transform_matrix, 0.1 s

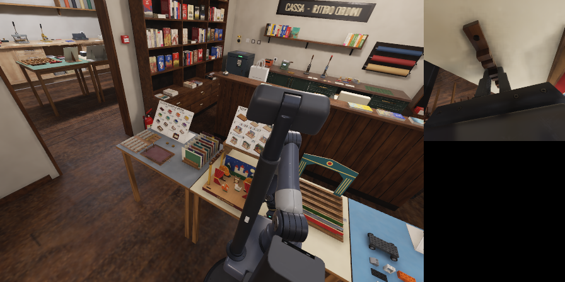R 269 -6 -8, -12 -49 -86, 97 -24 0, 17. Base. Camera -453 137 972, 73 36 -58, 49 -87 9
matrix: 0.204 0.971 -0.122 0.269 0.840 -0.237 -0.488 -0.006 -0.503 -0.003 -0.864 -0.008; gripper: 0.017
base: 0.000 0.000 0.000

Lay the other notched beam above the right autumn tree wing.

matrix: 0.204 0.971 -0.121 0.270 0.840 -0.238 -0.487 -0.005 -0.502 -0.002 -0.865 0.002; gripper: 0.000
